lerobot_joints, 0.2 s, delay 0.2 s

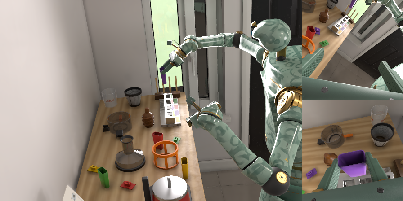R joints 109 67 -88 98 -122 58 11, 664 -360 263, 76 15 -63, 20 -98 0, 49. L joints 44 60 -5 121 -84 84 -33, 445 202 311, 17 -91 -38, -86 -33 39, 110. Torso joints 227. Base. Camera 397 1474 1040, 17 -87 -46, -99 -14 -10
{"right_j1.pos": 108.9, "right_j2.pos": 67.1, "right_j3.pos": -88.4, "right_j4.pos": 98.5, "right_j5.pos": -122.5, "right_j6.pos": 57.9, "right_j7.pos": 11.0, "right_grip.pos": 45, "left_j1.pos": 43.8, "left_j2.pos": 59.9, "left_j3.pos": -5.4, "left_j4.pos": 121.2, "left_j5.pos": -84.1, "left_j6.pos": 84.4, "left_j7.pos": -33.3, "left_grip.pos": 100, "t1.pos": 226.9, "forward.pos": 0.0, "left.pos": 0.0, "turn_left.pos": 0.0}

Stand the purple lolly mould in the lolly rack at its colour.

{"right_j1.pos": 108.9, "right_j2.pos": 67.1, "right_j3.pos": -88.4, "right_j4.pos": 98.3, "right_j5.pos": -122.4, "right_j6.pos": 57.9, "right_j7.pos": 10.8, "right_grip.pos": 41, "left_j1.pos": 44.0, "left_j2.pos": 59.8, "left_j3.pos": -5.6, "left_j4.pos": 121.2, "left_j5.pos": -84.2, "left_j6.pos": 84.3, "left_j7.pos": -33.2, "left_grip.pos": 100, "t1.pos": 226.9, "forward.pos": -11.3, "left.pos": 66.9, "turn_left.pos": -4.1}
